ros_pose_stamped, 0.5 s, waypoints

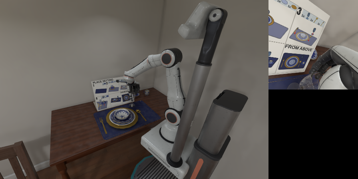R 596 -91 143, -7 -7 -99, 61 -79 1, 50, tips 22 30 177, 30 100 179, 5 101 178, -17 95 173, -40 97 155. Base. Camera -213 643 770, 65 -61 -46, -67 -74 4
pose: {position: {x: 0.5964, y: -0.0905, z: 0.1433}, orientation: {x: 0.946, y: 0.319, z: -0.045, w: 0.022}}
gripper: {position: 0.0500}
thumb: {thumb_x: 0.0216, thumb_y: 0.0295, thumb_z: 0.1766}
index: {index_x: 0.0297, index_y: 0.1003, index_z: 0.1787}
middle: {middle_x: 0.0053, middle_y: 0.1013, middle_z: 0.1784}
ring: {ring_x: -0.0174, ring_y: 0.0945, ring_z: 0.1729}
little: {little_x: -0.0396, little_y: 0.0974, little_z: 0.1552}
base: {forward: 0.0000, left: 0.0000, turn_left: 0.000}

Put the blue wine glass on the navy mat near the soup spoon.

pose: {position: {x: 0.5969, y: -0.0892, z: 0.1299}, orientation: {x: 0.946, y: 0.320, z: -0.045, w: 0.016}}
gripper: {position: 0.0352}
thumb: {thumb_x: 0.0225, thumb_y: 0.0415, thumb_z: 0.1745}
index: {index_x: 0.0292, index_y: 0.0928, index_z: 0.1771}
middle: {middle_x: 0.0057, middle_y: 0.0968, middle_z: 0.1770}
ring: {ring_x: -0.0174, ring_y: 0.0951, ring_z: 0.1729}
little: {little_x: -0.0395, little_y: 0.0978, little_z: 0.1552}
